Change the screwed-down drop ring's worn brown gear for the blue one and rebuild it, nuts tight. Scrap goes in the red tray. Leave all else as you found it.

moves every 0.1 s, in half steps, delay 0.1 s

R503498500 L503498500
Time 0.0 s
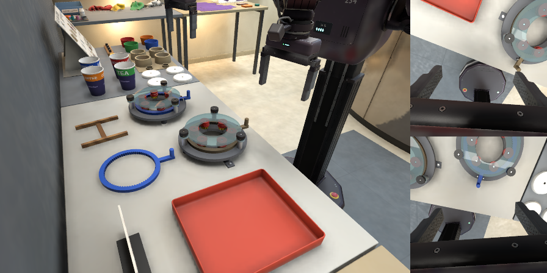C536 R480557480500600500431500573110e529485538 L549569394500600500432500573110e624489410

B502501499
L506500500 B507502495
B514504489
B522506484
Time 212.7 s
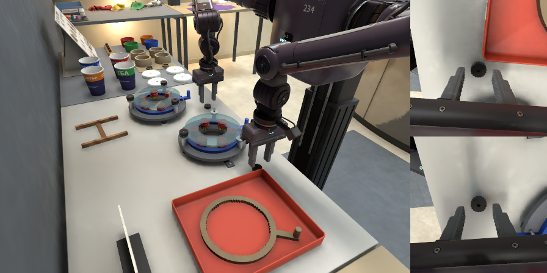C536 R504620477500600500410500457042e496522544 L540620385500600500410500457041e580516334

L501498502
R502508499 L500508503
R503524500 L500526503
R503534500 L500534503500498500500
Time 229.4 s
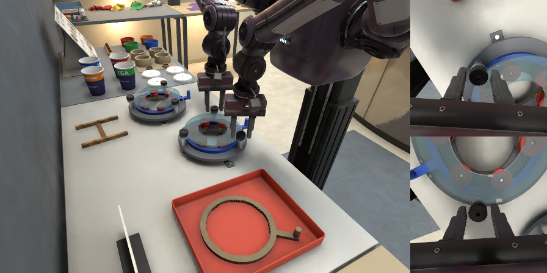C536 R509611442500600500403500478036e487510505 L528611404500600500401500489036e562497354

R501500502500392500500 L502500499500392500500
R501498502500392500500 L501500502500392500500
R503498500500392500500e508480494 L501498502500392500500e498520488
R501500502498392501500 L503498500498392501500
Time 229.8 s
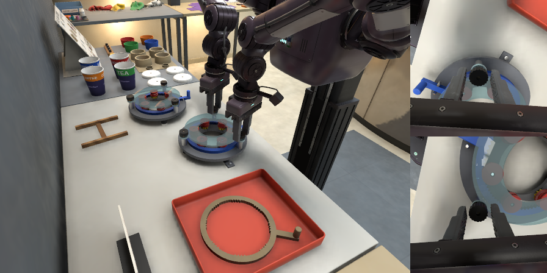C536 R509611442501600500451500413036e489506504 L528611404500600500441500419036e562502350

R501498502498392501500e509480492 L503500500500392500500
R501498502500392500500 L501500502500392500500
R503498500500392500500 L501498502500392500500e499518490
R503500500500392500500e511478491 L503498500500392500500
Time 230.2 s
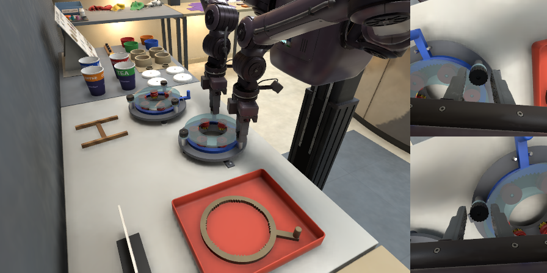C536 R509611442500600500532500405036e491502502 L528611404500600500521500402036e562506348

R501498502500392500500 L503500500500392500500
R500498500500392500500 L503500500498392501500
R503500500500392500500e512480487 L501498502498392501500e496516495
R501500502500392500500 L501498502500392500500
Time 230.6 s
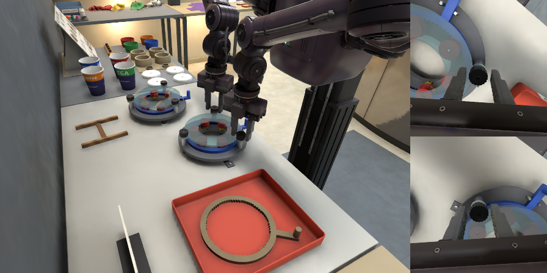C536 R509611442500600500592500461036e493497501 L528611403500600500587500450036e562511346

R501498502500392500500 L501500502500392500500e498518494
R503498500499390498500e500500500 L503500500500392500500
R501498502500392500500 L501498502500392500500e498494504
R501500502500392500500e496508501 L501498502500390500500e500490506
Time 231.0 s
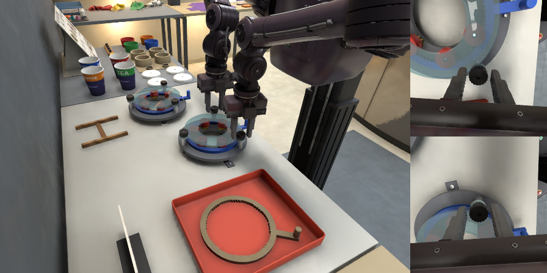C536 R509611442500600500591500542036e495494499 L528611403500600500595500531036e562514345

R501498502500392500500 L501498502500392500500
R501498502500392500500e500498497 L503500503500392500500e499510496
R503500500500392500500e497504500 L503500500500392500500e500492503
R503500500500392500500 L503500500500392500500
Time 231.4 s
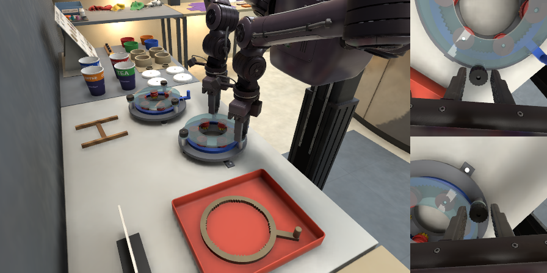C536 R509611442500600500530500596036e495494499 L528611404500600500541500591036e562514345

R501498502500400500500 L501498502500400500500e500508497
R501498502500438500500 L501498502500438500500
hold
hold
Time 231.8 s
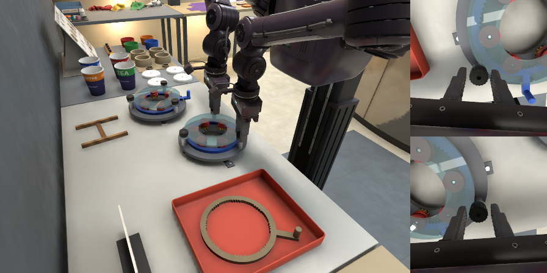C536 R509611442500600500471500596036e497492498 L528611404500600500483500599036e562514345

R501498502500500500473 L501500502500500500472
hold
hold
hold
hold
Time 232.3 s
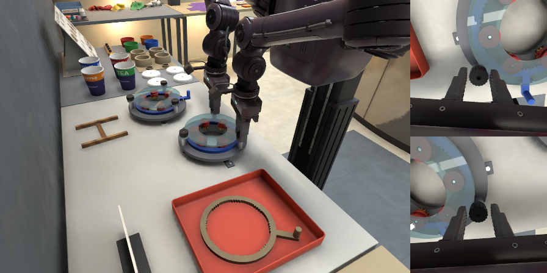C536 R509611442500600500471500596029e497492498 L528611404500600500483500599028e562514345

R501500502
R501500502500508500500 L503498500498508501500
R501500502500546500500 L503498500500546500500
R501500502500588500500 L503498500500588500500e501486504
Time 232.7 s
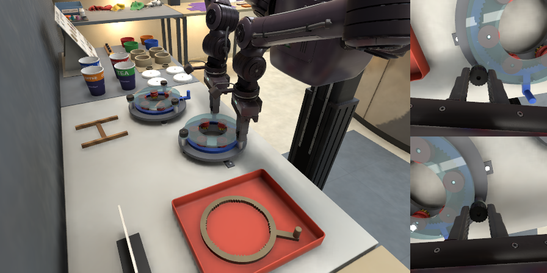C536 R509611442500600500478500598026e496492498 L528611404500600500491500600026e562514345

R501500502500606500500 L503498500500606500500
R501500502500608500500 L503498500500608500500e499482508
R501500502500608500500 L503498500500608500500
R501500502500608500500 L503498500500608500500
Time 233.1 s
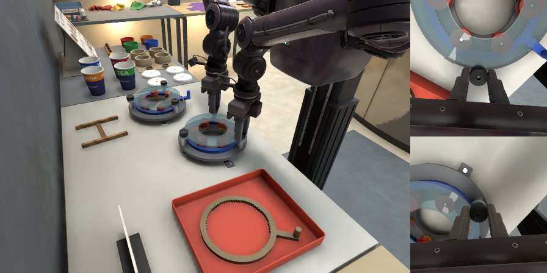C536 R509611442500600500555500583026e493497501 L528611404500600500565500576026e562511346

R501500502500608500500 L503498500500608500500e499480511
R501500502500608500500 L503498500500608500500
R500500500500608500500e491518502 L503498500500610500500
R500500500500608500500 L503498500500608500500
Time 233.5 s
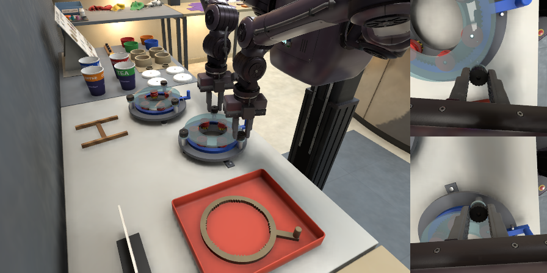C536 R509611442500600500599500515026e490502503 L528611404500600500600500503026e562507348

R500500500500610500500 L503498500500608500500e499478514
R500500500500610500500 L503498500500608500500
R500500500500608500500e493520504 L503498500498608501500
R500500500500608500500 L503498500498608501500
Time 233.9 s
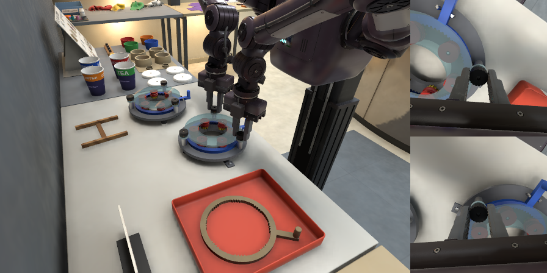C536 R509611442500600500577500437026e488506504 L528611404500600500570500428026e562502350

R500500500500608500500 L503498500500610500500e500476518
R500500500500608500500 L503498500499610498500
R500500500500610500500e494516505 L503498500500608500500
R498500501500608500500 L503498500498608501500
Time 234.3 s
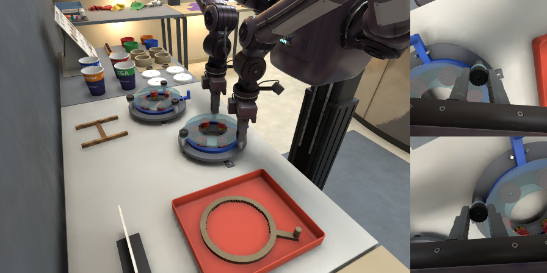C536 R510611442500600500505500400026e487511505 L528611404500600500493500400026e562497354

R498500501500608500500 L503498500498608501500
R498500501500608500500e495516504 L503498500497608500500
R498500501500608500500e502492499 L503498500497608500500e497496505
R500500503500610500500e503490497 L503498500498608501500
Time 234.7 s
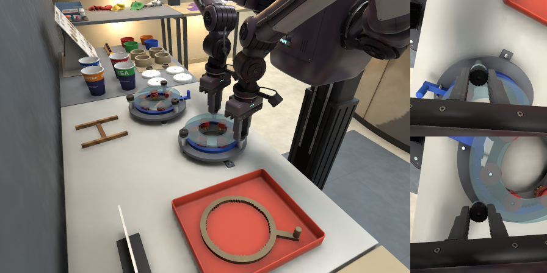C536 R509611442500600500429500429026e486514506 L528611404500600500421500438026e562493357

R500500503500610500500 L503498500500610500500e499502498
R500500503501608502500e497510500 L503498500498610501500
R500500503501608502500e502494496 L503498500498608501500e500496506
R500500503500608500500 L503498500498608501500e499506496
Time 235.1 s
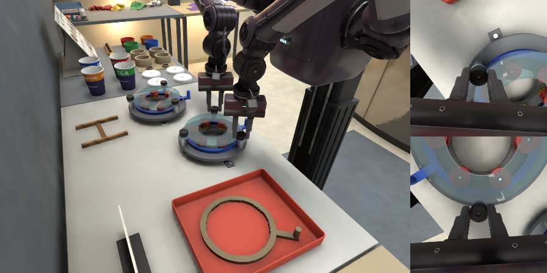C536 R509611442500600500400500505026e486514506 L528611404500600500402500518026e562493357

R501500502501608502500 L503498500500608500500
R501500502501600502500e496514498 L503498500500600500500
R501500502500562500500 L503498500500562500500
R501500502500522500500
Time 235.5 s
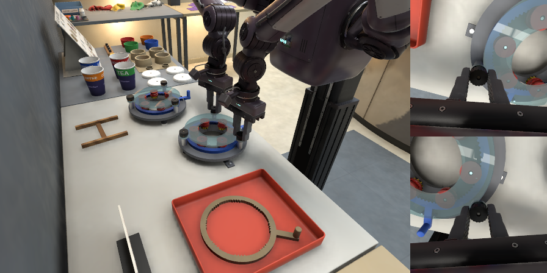C536 R509611442500600500431500573026e486515506 L528611404500600500441500581026e562492358

L503498500500504500500
hold
hold
R501500502500498500510 L503498500500498500510
hold
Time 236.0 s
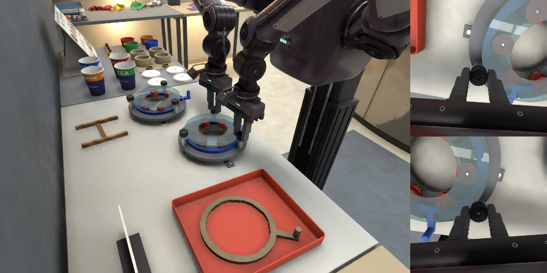C536 R509611442500600500435500576026e486516507 L528611404500600500445500583026e562491359

hold
hold
hold
hold
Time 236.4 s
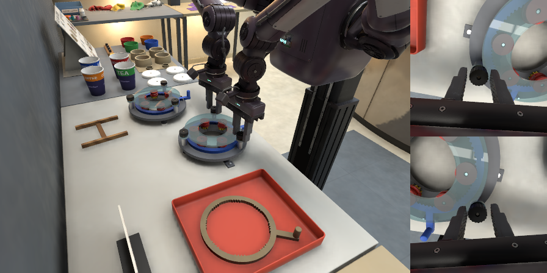C536 R509611442500600500435500576036e486516507 L528611404500600500444500583036e562491359

R503498500500492500500 L501498502500492500500
R503498500500454500500 L500498500500454500500
R503500500500412500500e503484495 L500500500500412500500
R503500500500394500500 L501500502500394500500
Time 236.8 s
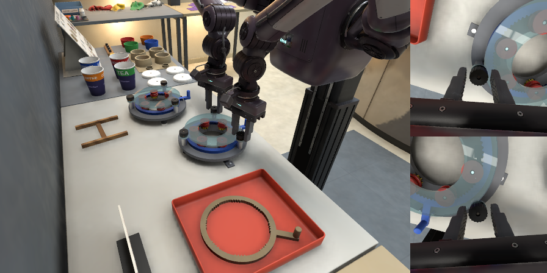C536 R509611442501600500418501557036e486515507 L528611403500600500425500567036e562492358

R501498502500392500500 L503498500500392500500
R501498502500392500500e506480495 L503498500500392500500
R501498502498392501500 L501500502498392501500
R503498500498392501500 L501500502498392501500e495520488
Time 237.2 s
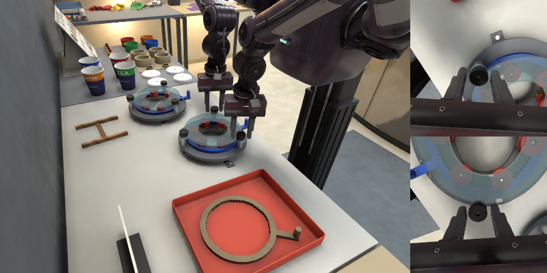C536 R509611442500600500403500478036e487511505 L528611404500600500401500489036e562498353

R503500500500392500500 L501498502501392502500
R503500500500392500500e507480489 L503498500500392500500e500518487
R501498502500392500500 L503500500500392500500
R501498502500390500500 L501500502500392500500
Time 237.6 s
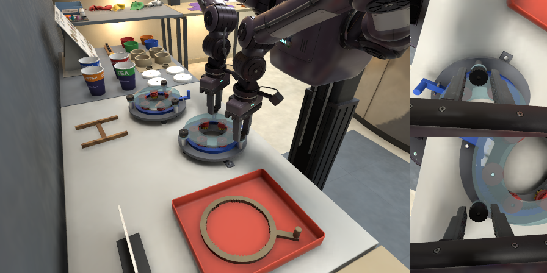C536 R509611442500600500451500413036e488507504 L528611403500600500441500419036e562502350

R503498500500392500500e509480489 L501500502500392500500e499520490
R503498500500392500500 L503500500500392500500
R501498502500392500500 L503498500498392501500
R501500502500392500500e511478491 L503498500500392500500e498516494
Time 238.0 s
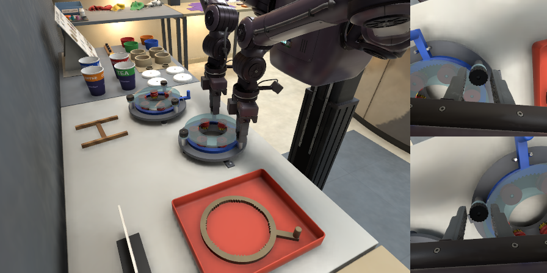C536 R509611442500600500533500405036e490502502 L528611403500600500521500402036e562507348

R500500500499392498500 L501498502500392500500
R502498499499392498500 L501500502500392500500
R503498500498392501500e512478490 L501500502500392500500
R503498503498392501500 L503498500500392500500
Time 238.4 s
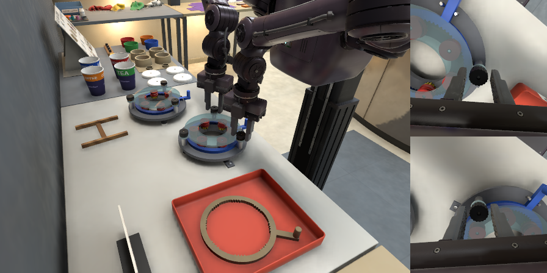C536 R509611442500600500592500461036e493498501 L528611404500600500586500450036e562511346

R501498502500392500500 L503498500498390501500e497514497
R503500500500392500500e502498496 L501500502500392500500e497506500
R501500502500392500500 L501500502500392500500e498492504
R501498502500392500500e502496496 L501500502500392500500
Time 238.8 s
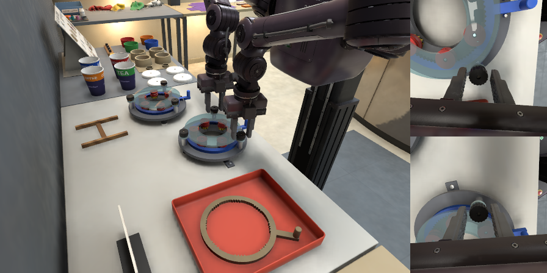C536 R509611442500600500591500542036e495494499 L528611403500600500595500531036e562514345

R501498502500392500500e496506501 L501498502500392500500
R503500500500392500500 L501498502500392500500e500500500
R503500500500392500500 L501498502500392500500e498490507
R501498502500392500500 L503498500500392500500
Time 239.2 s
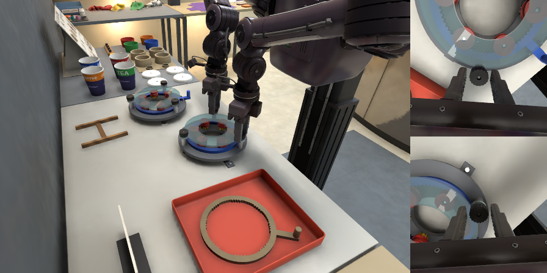C536 R509611442500600500530500596036e495494499 L528611403500600500541500591036e562514345

R501498502500400500500 L504500502500400500500e499512496
R501498502500438500500 L501500502500438500500
hold
hold
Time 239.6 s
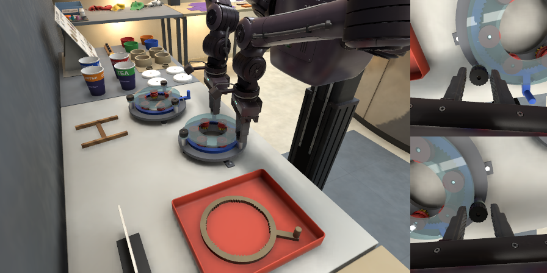C536 R509611442500600500471500596036e498490497 L528611404500600500483500599036e561514345

R503500500500500500473 L503498500500500500473
hold
hold
R501498502 L501500502
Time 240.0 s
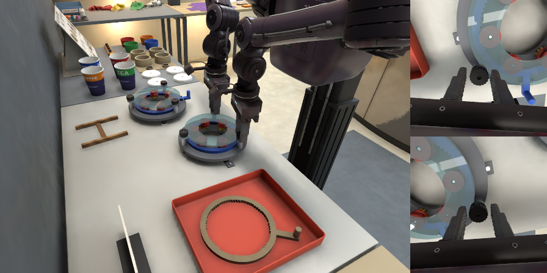C536 R509611442500600500471500596031e498490496 L528611403500600500483500599036e562515344

hold
hold
R501498502500508500500 L502500499498508501500
R501498502500546500500 L502500499498546501500
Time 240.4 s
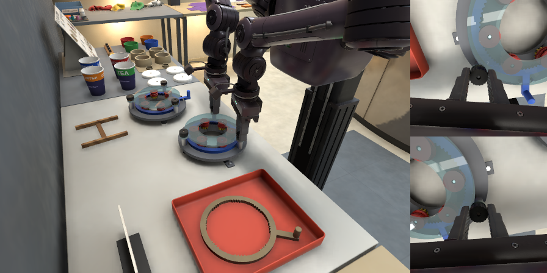C536 R509611442500600500472500596027e498490496 L528611404500600500484500599026e562515344

R501498502500588500500 L502500499500588500500
R501498502500606500500 L501500502500606500500e500482506
R501498502500608500500 L501500502498608501500
R501498502500608500500 L501500502498608501500e498480510
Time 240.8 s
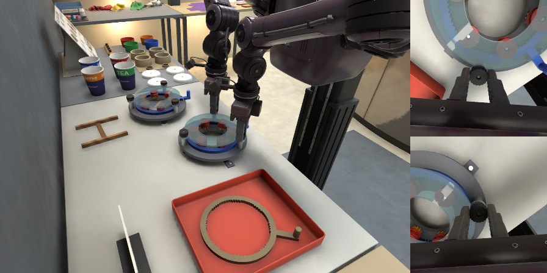C536 R509611442500600500537500593027e495494499 L528611404500600500547500588026e562512345

R501498502500608500500 L501500502500608500500
R501498502500608500500e490518506 L501500502500610500500
R501498502500608500500 L501500502498610501500
R501498502500608500500 L501500502498608501500e497478513
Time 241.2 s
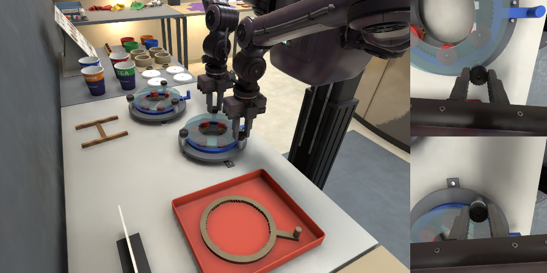C536 R509611442500600500593500536027e492498501 L528611404500600500597500524026e562508347

R500498500500608500500 L503500500500608500500
R500498500500608500500 L503500500500608500500
R500498500500610500500e491518505 L503500500500608500500e499480511
R500498500500610500500 L503500500500608500500
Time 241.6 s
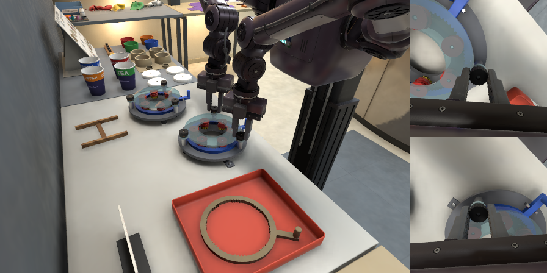C536 R509611442500600500589500454027e490503503 L528611404500600500583500444026e562504349

R500498500500608500500 L503500500500608500500
R500498500500608500500e492518506 L503500500500608500500e500478516
R500498500500608500500 L503500500500610500500
R500498500500608500500 L503500500500610500500
